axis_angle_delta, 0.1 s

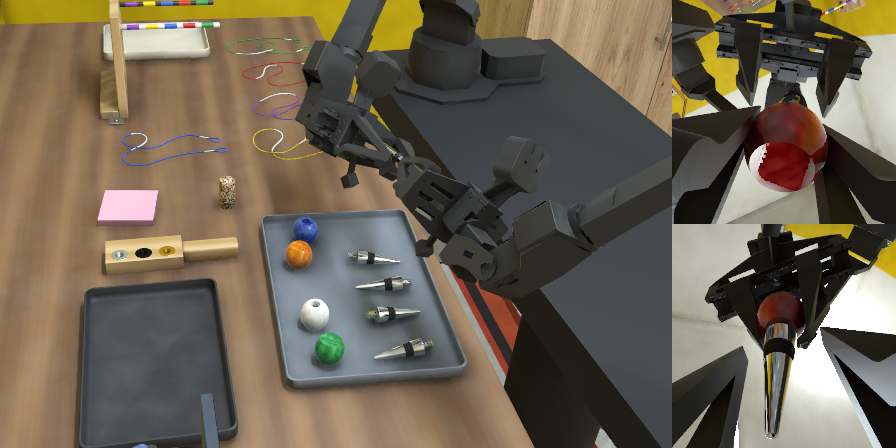R 346 17 184, -21 95 22, -82 -6 -56, 44. L 338 51 191, 5 -100 -1, 77 3 64, 30. Camera 699 801 694, -27 -77 -58, -95 30 6

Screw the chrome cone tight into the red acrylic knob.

right position: 0.0 0.0 -0.1; rotation: -0.85 -0.47 -0.23 1.9
left position: 0.0 0.0 0.0; rotation: 0.06 -1.00 -0.05 0.5; gripper: 2.6
